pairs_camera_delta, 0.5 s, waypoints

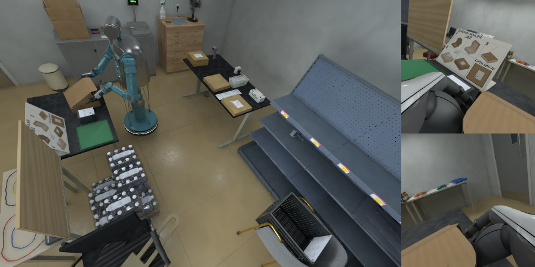R -1250 -535 1728, -27 96 -12, -96 -27 -2, 9, tips 20 38 124, 21 65 127, 1 59 127. L -1093 -360 1627, -92 22 31, 3 -78 62, 10, tips 18 -36 124, 22 -64 128, 3 -59 126. Base. Camera 2104, 16 -60 -78

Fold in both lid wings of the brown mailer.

R: position x=+15 y=-18 z=+17 rotation rx=+4.6 ry=-6.0 rz=-9.9 grip=+32 thumb thumb_x=-4 thumb_y=-22 thumb_z=-1 index index_x=+0 index_y=+11 index_z=-3 middle middle_x=+1 middle_y=+16 middle_z=-2 | L: position x=+25 y=-6 z=+9 rotation rx=-1.5 ry=+9.8 rz=+7.8 grip=+33 thumb thumb_x=-3 thumb_y=+22 thumb_z=+0 index index_x=-1 index_y=-15 index_z=-4 middle middle_x=+1 middle_y=-16 middle_z=-2 | base forward=+0 left=+1 turn_left=+0.0
